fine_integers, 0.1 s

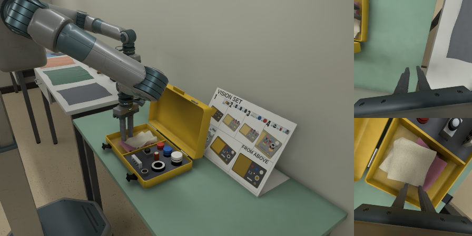R 393 -182 24, -7 -3 -100, -93 -36 8, 35. L 587 126 167, 0 0 -100, -31 95 0, 24. Base. Camera -88 -1262 743, 52 72 -47, 81 -58 1
39278,-18174,2355,25347,-17439,-703,3516,58721,12617,16676,4908,-30989,10,2385,0,0,0

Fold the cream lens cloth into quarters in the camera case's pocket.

39100,-18260,2270,25293,-17399,-805,3016,58741,12617,16683,4906,-30987,26,2385,-3,25,-1
